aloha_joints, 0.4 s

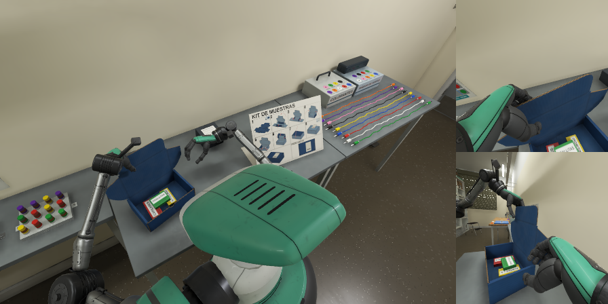R joints 36 39 -8 82 108 -78 -31, 535 -209 947, -16 70 -69, 69 58 43, 26, tips 15 26 124, 21 67 125, 4 67 125, -12 68 121, -27 70 109. L joints 75 28 -48 98 48 -82 58, 600 34 1046, 5 -35 -93, -100 1 -6, 30, tips 15 -25 124, 21 -69 125, 4 -70 125, -13 -70 122, -27 -72 109. Torso joints 228. Base. Camera -56 194 1752, 47 -50 -73, -70 -71 3
[1.303, 0.496, -0.835, 1.712, 0.843, -1.432, 1.006, 0.31, 0.015, -0.025, 0.124, 0.021, -0.069, 0.125, 0.004, -0.070, 0.125, -0.013, -0.070, 0.122, -0.027, -0.072, 0.109, 0.628, 0.677, -0.134, 1.440, 1.877, -1.366, -0.534, 0.27, 0.015, 0.026, 0.124, 0.021, 0.067, 0.125, 0.004, 0.067, 0.125, -0.012, 0.068, 0.121, -0.027, 0.070, 0.109, 0.228, 0.000, 0.000, 0.000]

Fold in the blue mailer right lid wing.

[1.399, 0.344, -0.950, 1.618, 0.733, -1.537, 1.033, 0.14, 0.015, -0.033, 0.124, 0.021, -0.061, 0.125, 0.004, -0.061, 0.125, -0.013, -0.061, 0.122, -0.027, -0.064, 0.109, 0.733, 0.729, -0.221, 1.387, 1.745, -1.255, 0.055, 0.27, 0.015, 0.026, 0.124, 0.021, 0.067, 0.125, 0.004, 0.068, 0.125, -0.013, 0.068, 0.121, -0.027, 0.070, 0.109, 0.228, 0.000, 0.000, 0.000]
